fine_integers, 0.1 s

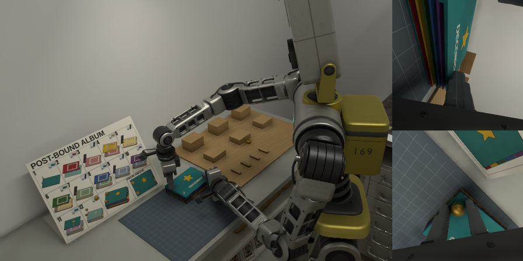R 548 -105 50, 0 0 -100, 42 -91 0, 28. L 425 -165 47, 55 -79 -28, 16 -23 96, 0. Base. Camera 134 1005 973, 22 -83 -51, -97 -21 -8
54770,-10487,5025,30642,6822,13,2818,42461,-16548,4725,17913,5615,4201,0,0,0,0

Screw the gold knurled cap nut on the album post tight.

54778,-10500,5025,30643,6812,8,18,42440,-16472,4445,18004,5636,4178,0,8,4,3
